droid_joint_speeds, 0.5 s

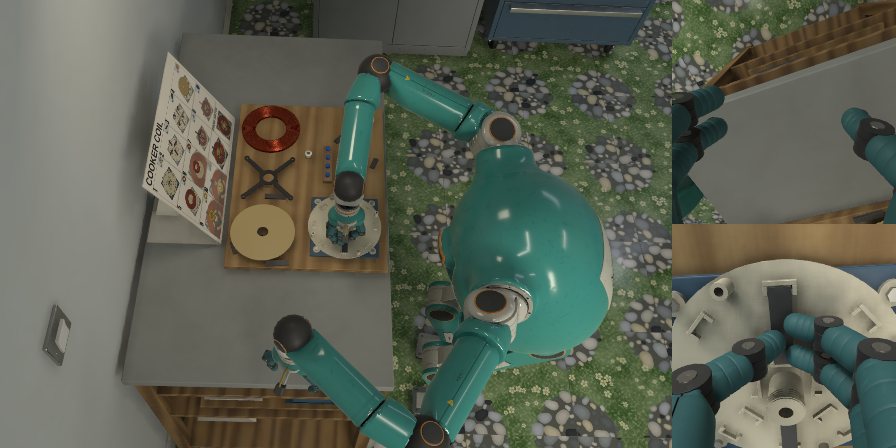R joints 123 50 -89 115 98 -75 83, 414 -37 45, -1 1 -100, 99 12 -1, 0, tips 0 -8 144, 12 8 146, -12 8 146. L joints 103 96 -64 105 -76 95 21, 475 374 151, 0 0 -100, 97 -26 0, 77, tips 0 48 146, 12 -46 147, -12 -46 147. Torso joints 380. Base. Camera 383 821 1552, 3 -51 -86, -99 -14 4

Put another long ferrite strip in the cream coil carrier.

[0.00, 0.00, 0.00, 0.00, 0.00, 0.00, 0.00, 0.90, 0.000, -0.025, 0.007, 0.000, 0.020, 0.005, 0.000, 0.016, 0.004, 0.00, 0.00, 0.00, 0.00, 0.00, 0.00, 0.00, 0.39, 0.000, 0.000, 0.000, 0.000, 0.000, 0.000, 0.000, 0.000, 0.000, 0.000, 0.000, 0.000, 0.000]
